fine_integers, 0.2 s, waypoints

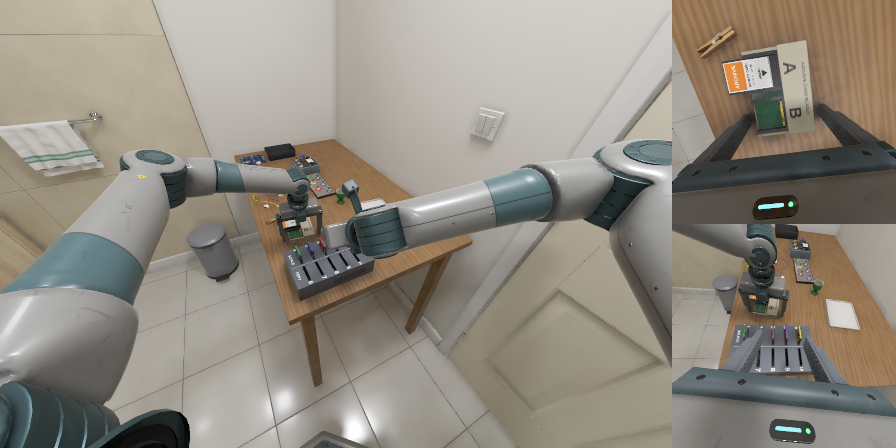R 576 134 214, 64 41 -64, 54 -84 0, 76. L 731 327 17, 14 9 -99, 55 -84 0, 128. Camera 139 24 614, 74 20 -64, 26 -96 0
57563,13438,21359,-25438,-7527,-11834,7571,73093,32677,1679,-29556,-8784,-2566,12800

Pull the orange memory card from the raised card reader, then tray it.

57578,13440,21356,-25438,-7525,-11832,7571,73141,32621,1643,-29544,-8692,-2544,9042
